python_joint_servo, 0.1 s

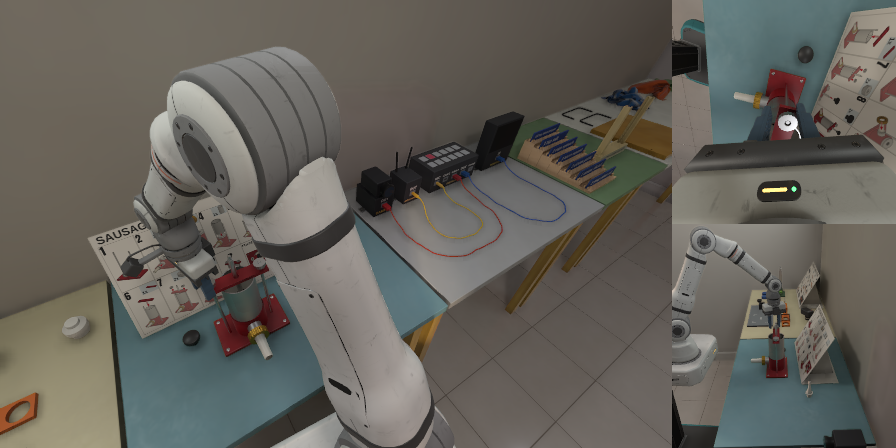R joints -25 20 113 0 47 -90, 484 193 223, 0 -1 -100, 91 42 -1, 35. Torso joints 537. Base. Camera -1 114 775, 66 -32 -67, -44 -90 0
arm.servo_j([-0.428, 0.344, 1.978, -0.005, 0.826, -1.576])
arm.gripper.move(0.035)
torso.move(0.537)
base.move(0.000, 0.000, 0.000)

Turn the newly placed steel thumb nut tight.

arm.servo_j([-0.378, 0.334, 1.989, 0.000, 0.823, -1.628])
